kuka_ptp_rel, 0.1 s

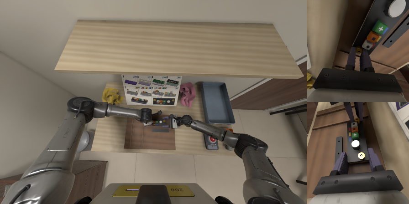R joints 27 41 -79 89 -59 27 -96, 356 -89 33, 3 86 -50, 100 -4 0, 52. L joints 61 19 -113 97 -125 64 15, 367 45 48, 0 0 -100, -98 -22 0, 15. Torso joints 488. Base. Head 0 69. Camera 216 0 832, 36 0 -93, 0 -100 0

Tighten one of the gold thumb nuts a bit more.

R: GRIP(41.9)
L: PTP_REL {A1 1.70, A2 -0.78, A3 -2.22, A4 -0.34, A5 1.02, A6 -1.75, A7 -9.87}
L: GRIP(0.0)
